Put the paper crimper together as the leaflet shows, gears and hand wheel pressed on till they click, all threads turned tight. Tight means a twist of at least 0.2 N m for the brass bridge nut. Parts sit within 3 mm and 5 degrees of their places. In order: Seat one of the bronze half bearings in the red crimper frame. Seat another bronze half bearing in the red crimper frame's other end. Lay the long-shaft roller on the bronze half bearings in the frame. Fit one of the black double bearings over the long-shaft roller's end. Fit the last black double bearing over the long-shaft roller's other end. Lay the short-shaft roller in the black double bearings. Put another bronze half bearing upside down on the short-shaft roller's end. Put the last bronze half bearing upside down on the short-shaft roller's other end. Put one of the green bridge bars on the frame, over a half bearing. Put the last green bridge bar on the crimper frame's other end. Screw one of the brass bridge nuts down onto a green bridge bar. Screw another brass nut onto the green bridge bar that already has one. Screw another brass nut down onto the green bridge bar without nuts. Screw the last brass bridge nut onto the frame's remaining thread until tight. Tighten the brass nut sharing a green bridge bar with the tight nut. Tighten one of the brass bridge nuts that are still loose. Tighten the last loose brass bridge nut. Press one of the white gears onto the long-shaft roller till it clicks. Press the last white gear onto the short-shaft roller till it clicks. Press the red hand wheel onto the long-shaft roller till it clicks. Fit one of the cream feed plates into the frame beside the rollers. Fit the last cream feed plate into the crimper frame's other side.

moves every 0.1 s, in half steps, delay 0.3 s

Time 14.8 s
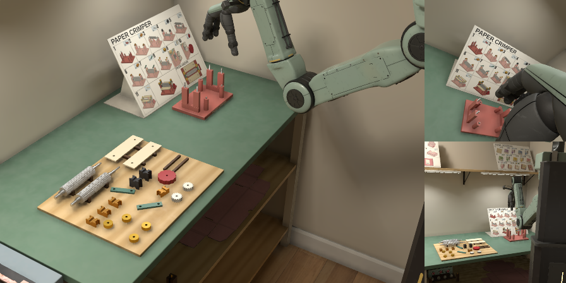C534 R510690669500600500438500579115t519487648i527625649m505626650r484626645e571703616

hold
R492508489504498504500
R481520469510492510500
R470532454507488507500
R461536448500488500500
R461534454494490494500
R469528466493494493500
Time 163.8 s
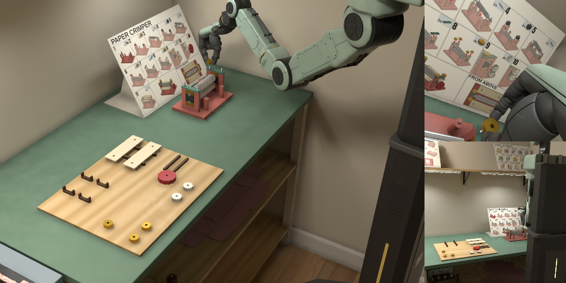C534 R503741746502600500434501575009t520537648i521576650m508554576r487551568e565707655

R499508499
R500508500
R500506500
hold
hold
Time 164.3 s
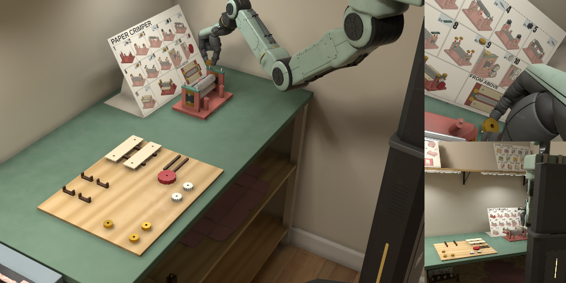C534 R502742746501600500434501575009t520537648i521576650m508554576r487551568e565708654

R500504500
R500508500
R500510500
R500508500500504500500
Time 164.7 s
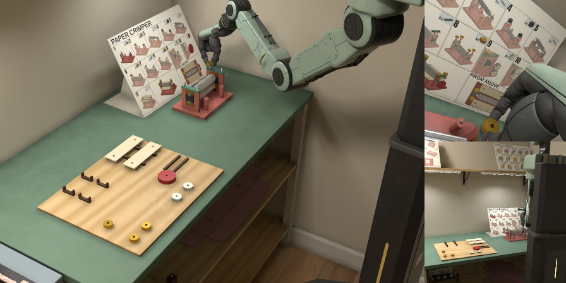C534 R502743746501600500434501575009t520537648i521576650m508554576r487551568e565708654

R501504499500522500500
R501500499500544500500
R499500499500560500500
R499500499500566500500
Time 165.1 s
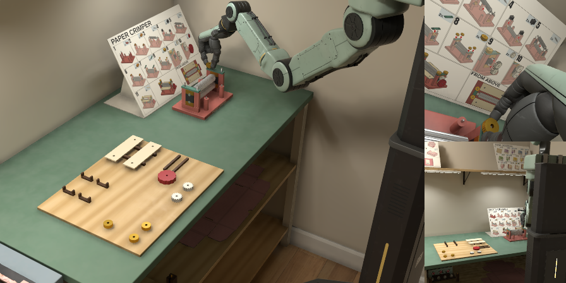C534 R502745746501600499436501577009t520536648i521575650m508554576r487551568e565709653

R499500499501568499500
R499500499500570497500
R501500499500566497500t502507498i501493498
R518502496501540499500t501502499i501498499
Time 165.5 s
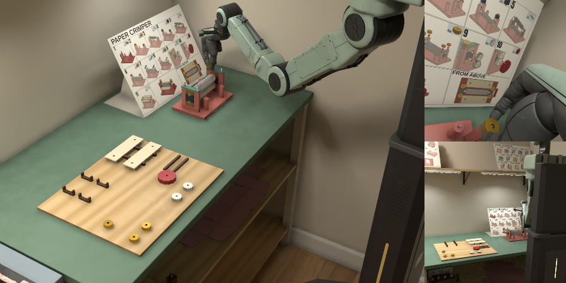C534 R502745746500600499476501597009t519537648i521576650m508554576r487551568e560709649

R534504498501514499500t500499500i500501500
R534504515
R514498531t499497500i499503500m500500502r500499502
R483500517t500498500r500498506
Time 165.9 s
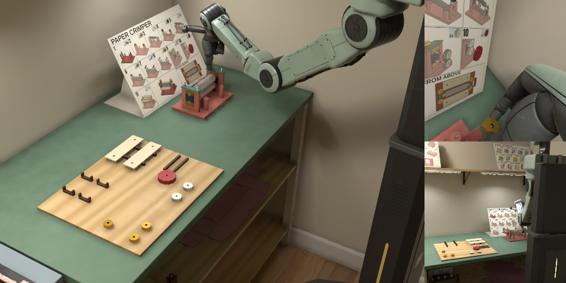C534 R505746746500600500514500599009t520537648i521575650m508554576r487551568e557708648

R459502498m500498508r500499506
R450500503503500500500r500499506
R450498512t509503501m500499506
R464498482t511510500r500499502
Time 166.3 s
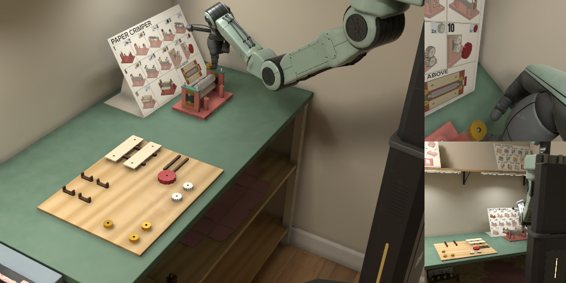C534 R506746749501600499514501599013t514533648i521578650m508554578r487550572e555704651

R484500449t507512499
R515500461t501503499m500500503r500500501
R537496489t498500500r500500502
R548500492t497498500r500500503
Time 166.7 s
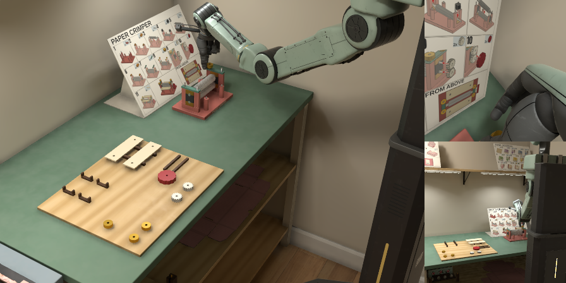C534 R497746748501600500514500599014t520533649i520578650m508552584r487549576e551701651

R551504487i499494499m500500502
R535502516i500490499
R513498551i501493499
R485500539i500499500
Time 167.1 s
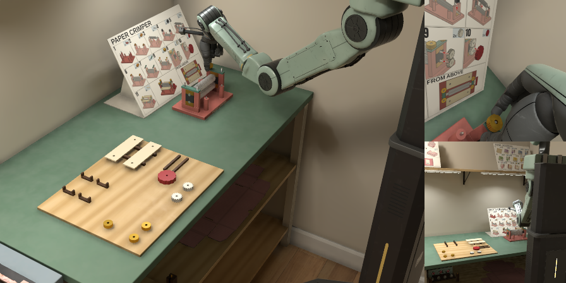C534 R504746743500600501514499599014t520535649i520585651m508552587r487549578e557710646

R464502509m499500501
R453500506
R452498510t509504500i500501500
R461500482t512510500
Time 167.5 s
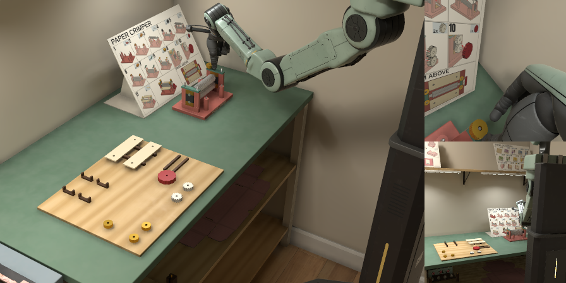C534 R506746749501600500514500599013t513533648i521576650m508552588r487549579e555704651

R482502450t509513499
R515502461t502504500
R537496489t498500500
R548498492t496498500
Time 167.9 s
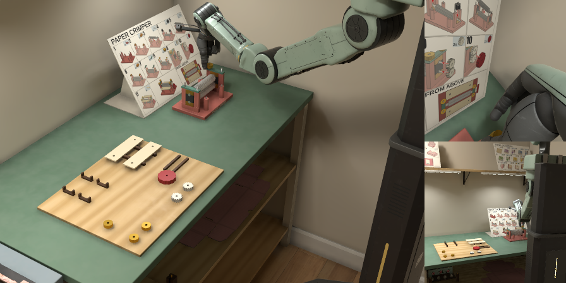C534 R497746747501600500514500599011t521534649i521577650m508552589r487549579e551704649

R551502487
R535502516i500491499
R513498551t500499500i500493499
R485500539i499498500
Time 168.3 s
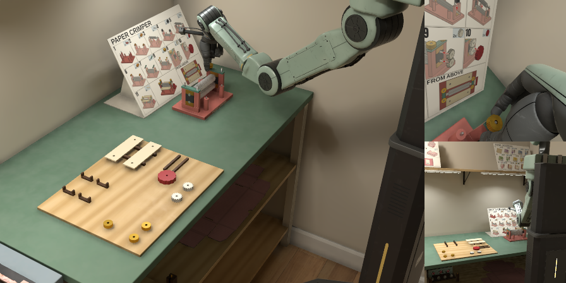C534 R503746744500600501514499599014t521536649i521585651m508552589r487549579e555709647

R463502508i500501500r500500501
R452500505
R452500510t509504500i500501500
R464500482t512510499
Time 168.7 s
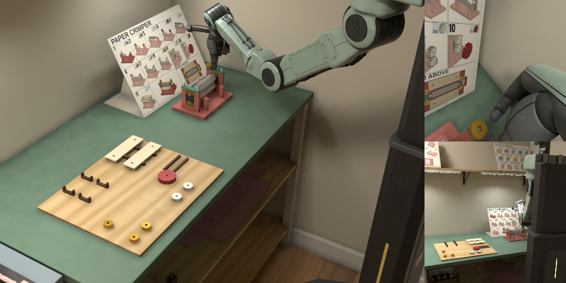C534 R506746750501600500514500599013t513533648i521576650m508552589r487549579e555704651

R482500450t508512498
R513500459t501503500
R537496489t498500500
R548500492t497498501
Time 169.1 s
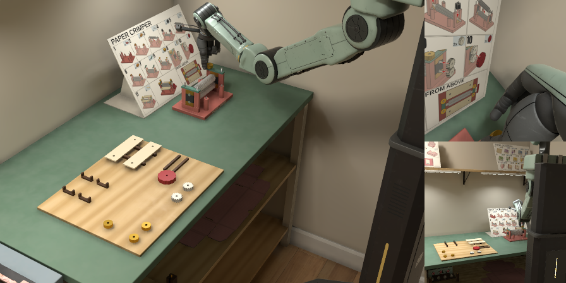C534 R497746747501600500514500599011t521534649i521577650m508552589r487549580e551704649

R551504487i499494499
R537502515t499499500i500490498
R515498550i500492498
R485500539i500499500
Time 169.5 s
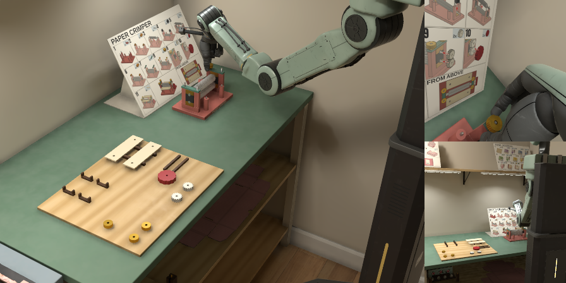C534 R503745744500600501514499599014t521536649i521585651m508552589r487549580e555709647

R462504509
R452500505
R452498510t509504500i500501500
R462500484t511510500
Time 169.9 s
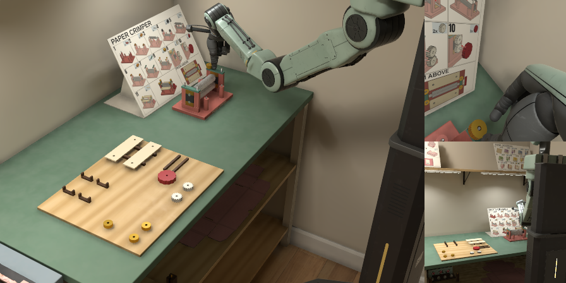C534 R506746749501600500514500599013t514532648i521576650m508552589r487549580e555704651

R482502450t507512499
R513502459t501503500
R538496488t498500500
R548498492t497498500
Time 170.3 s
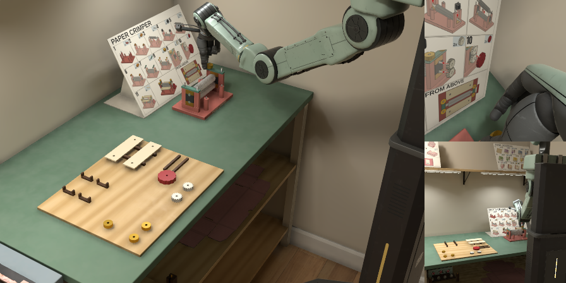C534 R497746747501600500514500599012t521534649i521578650m508552589r487549580e551704649

R551502487i499494499
R535502516i499490498
R513500551i500492499
R485500539i500499500
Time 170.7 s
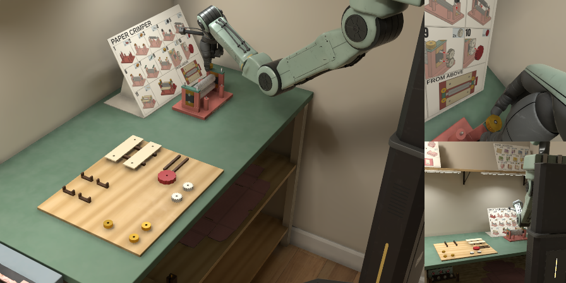C534 R504746743500600501514499599014t520535649i521585651m508552589r487549580e557710646

R463502508i500501500
R452500505
R452498510t510504500
R462498484t512510499
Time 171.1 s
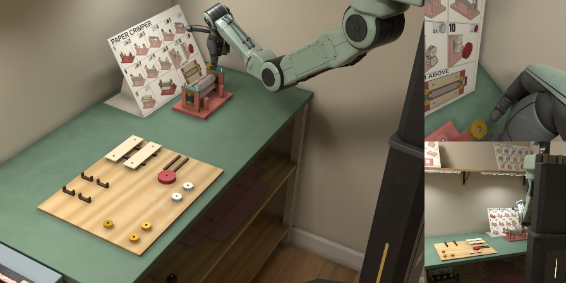C534 R506746750501600500514500599012t513533649i521576650m508552589r487549580e555704651

R482502450t508512498
R513502459t501503499
R537496489t498499500
R548500492
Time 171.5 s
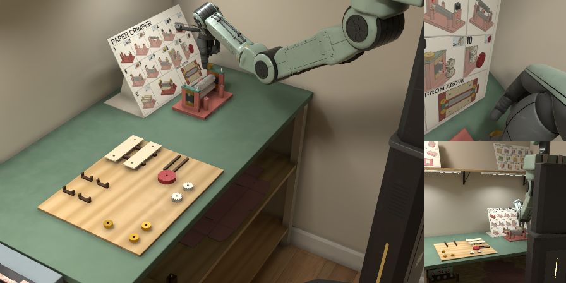C534 R497746747501600500514500599011t521534649i521577650m508552589r487549580e551704649

R553504483
R534502498i500491498
R514498520i500493499
R501500521t499500500i499498500
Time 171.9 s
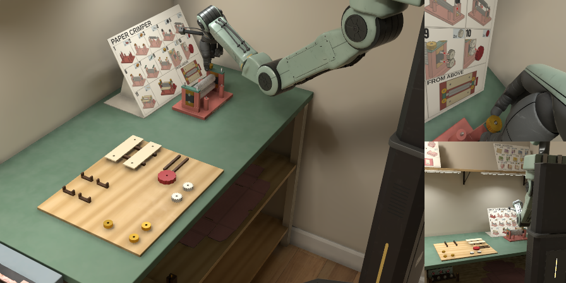C534 R504746743500600501514499599014t520535648i520585651m508552589r487549580e557711646

Ri499500500
Ri500501500
hold
R501498499
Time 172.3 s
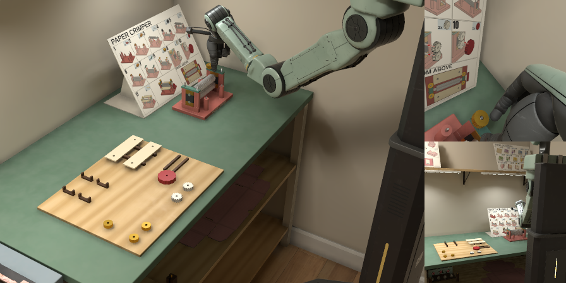C534 R507746746500600500514500599011t520535648i521577650m508552589r487549580e557709648

hold
R501502510
R504500527
R494498525
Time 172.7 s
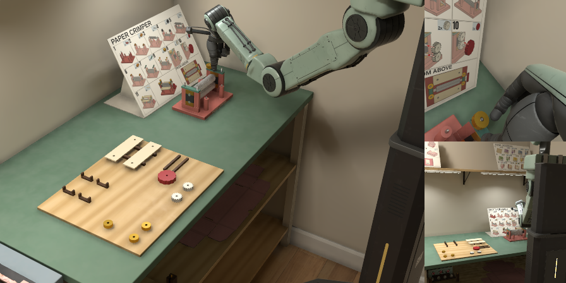C534 R507746745500600500514500599011t519535648i521577650m508552589r487549580e557709648

R472500505
R456500498
R450498512t506501501
R455498502t511505500
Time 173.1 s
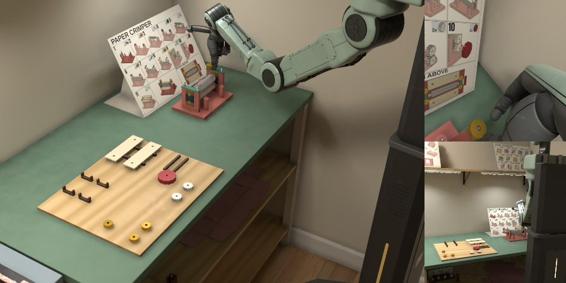C534 R507746750501600500515500599012t516533648i521577650m508552589r487549580e555705651

R470498463t511512499
R498502449
R530500476t499501500
R544498494t497499500
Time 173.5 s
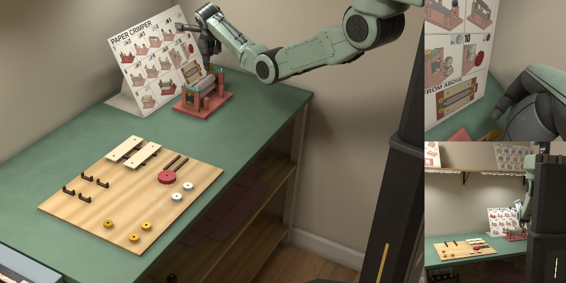C534 R497746748501600500514500599013t520532649i521577650m508552589r487549580e551703650

R554502487
R544504488i499491498
R524500510i500490498
R507498524i500496499
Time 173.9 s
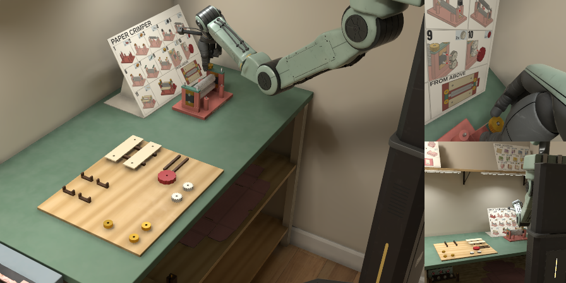C534 R502745744500600501514499599015t520535648i521586651m508552589r487549580e556710646

Ri500500501
hold
Ri500501500
hold
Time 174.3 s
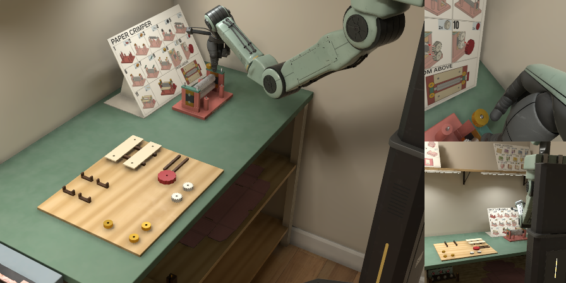C534 R507746745500600500514500599010t520535648i521576649m508552589r487549580e557709648

hold
R499476496t500498500i499503500
R496452484500498500500t500497500
R490456449500494500500t500495500i499506500
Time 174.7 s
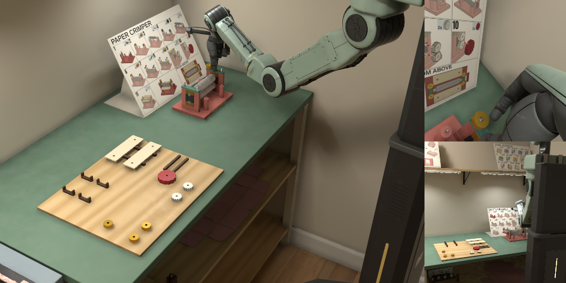C534 R507746745500600500514500599011t520535648i521577650m508552589r487549580e557709648

R480476411500488500500
R474490389499486499500
R474498384497486500500
R475504382497486500500
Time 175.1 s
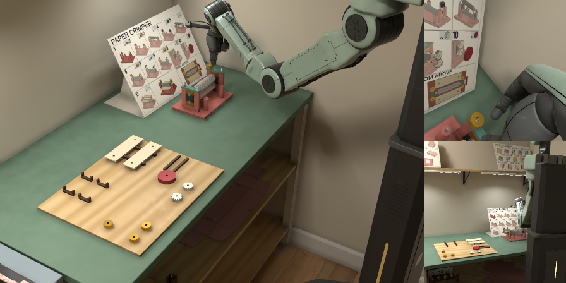C534 R506738738500600501511499599017t519531648i520581650m508552589r487549580e557713642

R474504381499486499500
R474506381499486499500
R471508381497484500500
R472510382496484499500
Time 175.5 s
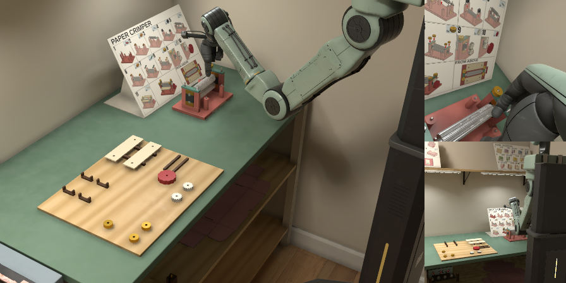C534 R500737712499600501500499600019t519530648i520583650m508552589r487549580e559723627

R474512381497486497500
R474514381499486499500
R474516381497484500500
R472518382497484500500
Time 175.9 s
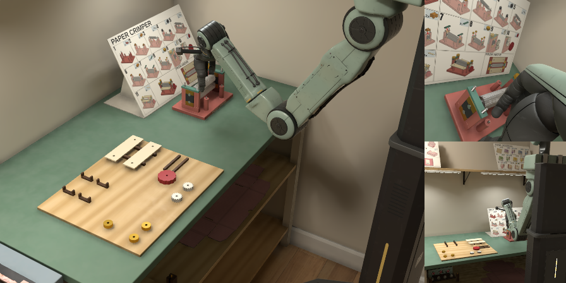C534 R494739686500600501489499599019t519530648i520583650m508552589r487549580e562729614

R472518382497486500500
R472518382497486500500
R472516382497486500500
R474518381499486499500
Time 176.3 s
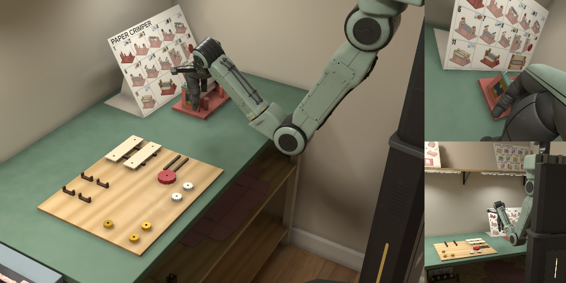C534 R489742660500600501478499598019t519530648i520583650m508552589r487549580e566733602

R474516381499484499500
R474516381497484500500
R472518382497486500500
R472518382497486500500
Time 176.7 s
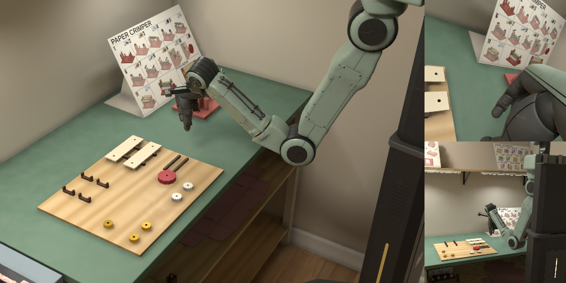C534 R483746634500600501468499595019t519530648i520583650m508552589r487549580e568735593

R472516382497484500500
R474516381497484500500
R475516382499486501500
R475516382499486501500
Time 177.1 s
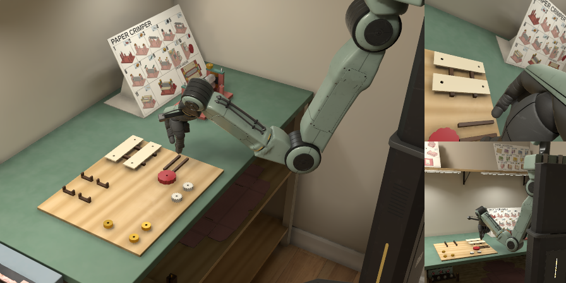C534 R477749608500600501457499590019t519530648i520583650m508552589r487549580e568735585

R472516382497486500500
R472516382497484500500
R474516384497484500500
R476514395497486500500
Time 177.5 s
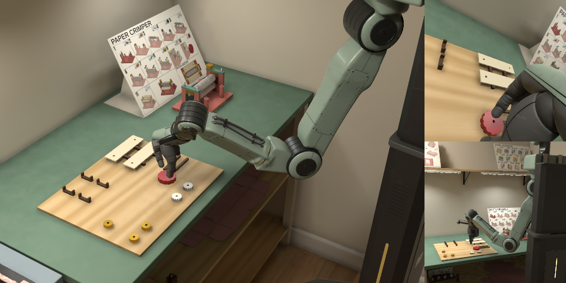C534 R472753582500600501448499585019t519530648i520583650m508552589r487549580e565733577

R479512409499488501500
R486508430499492501500
R490504452497494500500
R495502477
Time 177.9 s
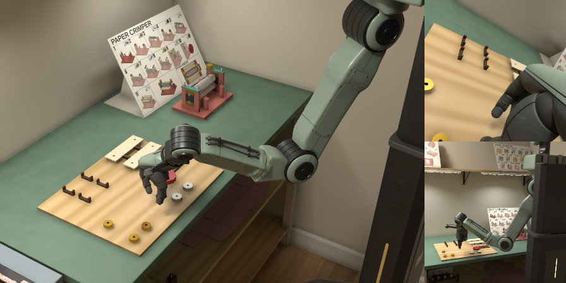C534 R466756558500600501439500579019t519530648i520583650m508552589r487549580e560730569

R497500494
hold
hold
hold
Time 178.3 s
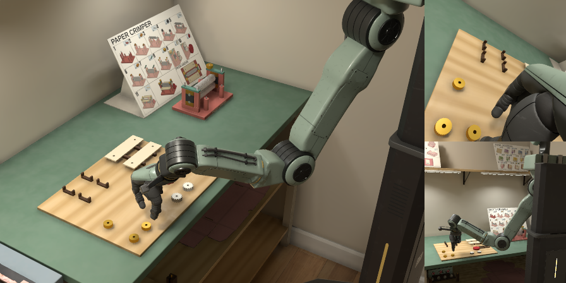C534 R464757549500600500436500577019t519530648i520583650m508552589r487549580e559729566

hold
R497528497
R493554496t500502500
R493558496t500505500i500496500
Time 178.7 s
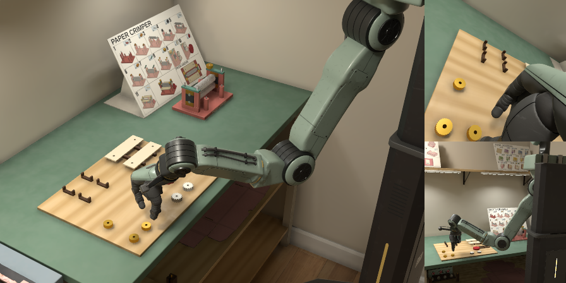C534 R464757549500600500436500577019t519530648i520583650m508552589r487549580e559729566

R497546497i501493500
R500526500t500504500i501491500
Rt500503500i500496500
Rt500503500i500496500
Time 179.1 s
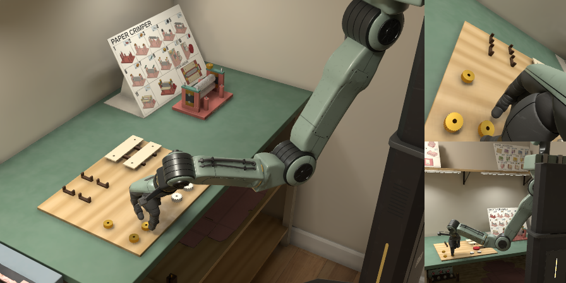C534 R463768548500600500436500577014t520533648i520580650m508552589r487549580e560729566

Rt500501500i500499500
Rt500504499i501495499m500500499r500500498
Rt500507498i501491498m501500496r500500496
Rt500509498i501490497
Rt500510498i501489497m500500496r500500496
